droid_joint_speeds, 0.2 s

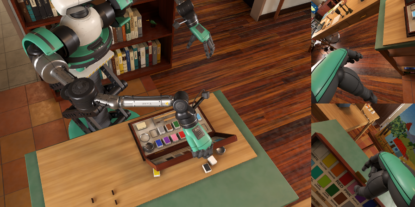R joints 100 17 -83 48 60 -72 48, 733 -150 179, -1 0 -100, 97 -25 -1, 26, tips 15 18 124, 15 75 125, 6 43 74, -10 40 66, -21 39 59. L joints 86 94 -75 128 70 -62 40, 449 342 148, 1 0 -100, -100 -1 -1, 96, tips 15 12 123, 21 -106 124, 4 -106 125, -13 -107 122, -28 -104 102. Torso joints 243. Base. Camera 883 -636 1075, -35 50 -79, 82 58 0

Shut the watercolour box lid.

[-0.14, 0.06, -0.02, 0.15, -0.09, 0.08, 0.13, 0.73, 0.000, 0.000, 0.000, 0.000, 0.000, 0.000, 0.000, 0.000, 0.000, 0.000, 0.000, 0.000, 0.000, 0.000, 0.000, 0.00, 0.01, 0.00, 0.00, 0.00, 0.00, 0.00, 0.00, 0.000, 0.000, 0.000, 0.000, 0.000, 0.000, 0.000, 0.000, 0.000, 0.000, 0.000, 0.000, 0.000, 0.000, 0.000, 0.000, 0.000, 0.000, 0.00]
